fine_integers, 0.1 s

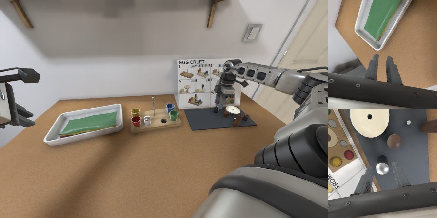R 350 -610 70, 0 0 -100, -82 57 0, 42. L 521 135 221, 50 0 -87, -87 0 -50, 18. Base. Head -35 38. Camera 110 -50 433, 64 -46 -61, -58 -81 0
35045,-61002,7030,-14587,27820,-35,4228,52145,13476,22117,-19286,19268,-5175,1812,0,0,0,-6186,6578

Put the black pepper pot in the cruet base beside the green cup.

35045,-61002,5631,-14586,27818,-34,4228,52150,13477,22115,-19287,19267,-5174,1812,14,0,6,-6178,6577
